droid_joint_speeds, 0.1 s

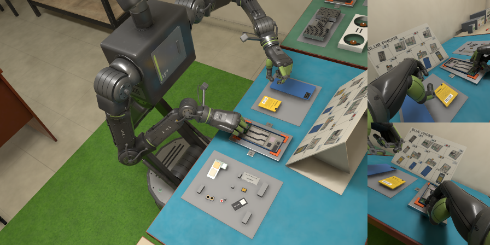R joints -4 13 -44 134 -19 -62 46, 360 15 26, 35 38 -86, 91 8 40, 0, tips 21 44 81, 17 51 125, 6 44 74, -10 40 66, -22 38 60. L joints 5 74 -19 131 64 -28 27, 404 193 102, 19 -45 -87, -85 37 -38, 12, tips 17 -28 107, 17 -66 108, 6 -44 74, -10 -41 66, -21 -39 60. Torso joints 410. Base. Camera 750 -620 1010, -47 43 -77, 81 56 -18

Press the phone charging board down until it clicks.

[0.05, -0.01, 0.02, 0.12, 0.07, -0.15, -0.06, 1.00, 0.000, 0.000, 0.000, 0.000, 0.000, 0.000, 0.000, 0.000, 0.000, 0.000, 0.000, 0.000, 0.000, 0.000, 0.000, -0.01, 0.01, 0.01, 0.01, -0.01, 0.00, 0.02, 0.87, 0.000, 0.000, 0.000, 0.000, 0.000, 0.000, 0.000, 0.000, 0.000, 0.000, 0.000, 0.000, 0.000, 0.000, 0.000, 0.000, 0.000, 0.000, 0.00]
